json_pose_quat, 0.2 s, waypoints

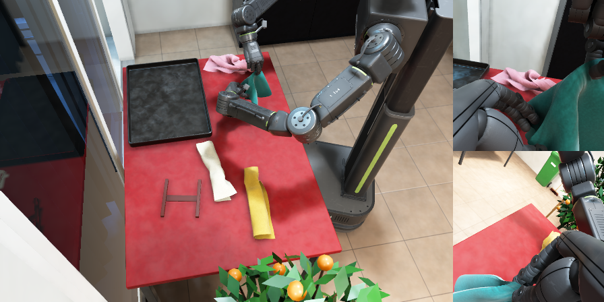R 449 105 217, -8 3 -100, -53 85 7, 0, tips 12 29 106, 20 40 105, 7 43 107, -9 36 47, -18 35 43. L 486 138 130, -55 -53 -64, -69 72 0, 23, tips 13 -21 105, 21 -57 106, 5 -57 105, -8 -35 51, -18 -34 46. Base. Camera 330 1171 1161, 13 -58 -81, -97 -23 1
{"right": {"position": [0.449, 0.105, 0.217], "rotation": [0.037, 0.275, -0.960, -0.024], "gripper": 0.000, "thumb": [0.012, 0.029, 0.106], "index": [0.020, 0.040, 0.105], "middle": [0.007, 0.043, 0.107], "ring": [-0.009, 0.036, 0.047], "little": [-0.018, 0.035, 0.043]}, "left": {"position": [0.486, 0.138, 0.130], "rotation": [0.392, 0.339, -0.840, 0.159], "gripper": 0.023, "thumb": [0.013, -0.021, 0.105], "index": [0.021, -0.057, 0.106], "middle": [0.005, -0.057, 0.105], "ring": [-0.008, -0.035, 0.051], "little": [-0.018, -0.034, 0.046]}, "base": [0.000, 0.000, 0.000]}

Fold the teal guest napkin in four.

{"right": {"position": [0.450, 0.105, 0.217], "rotation": [0.034, 0.276, -0.960, -0.024], "thumb": [0.014, 0.047, 0.101], "index": [0.019, 0.038, 0.104], "middle": [0.004, 0.035, 0.103], "little": [-0.018, 0.034, 0.043]}, "left": {"rotation": [0.391, 0.339, -0.841, 0.159], "gripper": 0.036, "thumb": [0.013, -0.015, 0.104], "index": [0.020, -0.063, 0.105], "middle": [0.005, -0.063, 0.105], "ring": [-0.008, -0.035, 0.052], "little": [-0.018, -0.034, 0.047]}}
